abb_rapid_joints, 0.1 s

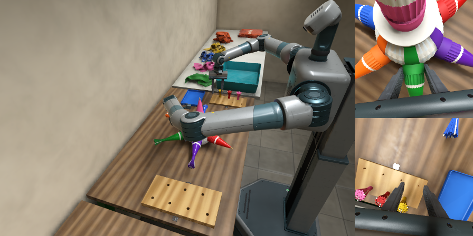R joints 78 67 -91 107 -97 80 -59, 536 -427 102, -1 1 -100, 98 17 -1, 53. L joints 81 22 -98 78 -81 76 -87, 630 75 67, -20 -15 -97, -63 78 1, 56. Torso joints 753. Base. Camera 285 1012 930, 30 -75 -59, -94 -34 -5
T_ROB_R: MoveAbsJ [77.8,67.0,-90.7,107.0,-97.3,79.8,-59.4], vmax, fine, tool0;
T_ROB_R: g_MoveTo 53.0;
T_ROB_L: MoveAbsJ [81.0,22.2,-98.4,77.8,-80.8,76.1,-87.4], vmax, fine, tool0;
T_ROB_L: g_MoveTo 55.5;
Set_torso [752.9];
Set_base [0.0,0.0,0.0];

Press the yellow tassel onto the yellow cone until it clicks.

T_ROB_R: MoveAbsJ [79.7,65.7,-97.5,115.0,-118.5,92.0,-47.2], vmax, fine, tool0;
T_ROB_L: MoveAbsJ [80.9,22.2,-98.2,78.0,-80.8,75.5,-86.7], vmax, fine, tool0;
T_ROB_L: g_MoveTo 49.3;
